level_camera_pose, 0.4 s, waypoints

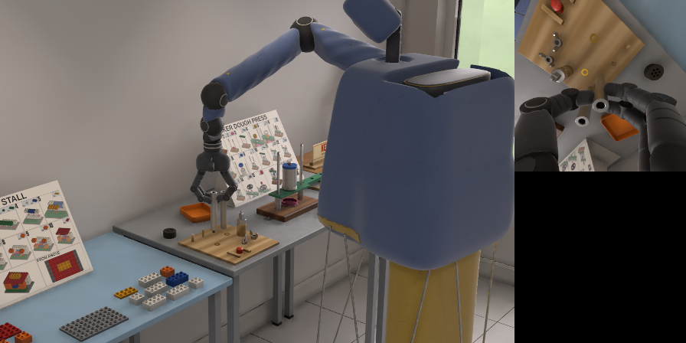R -142 952 2526, 1 100 0, -100 1 9, 11, tips 0 -19 158, 15 14 161, -15 14 160. Base. Camera 1815, 0 32 95, 100 0 0
R464738882501600500400501509011t500500500i500500500m500500500 B500500500

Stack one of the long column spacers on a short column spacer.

R474723881501600500400501509000t500506497i500492497m500493496
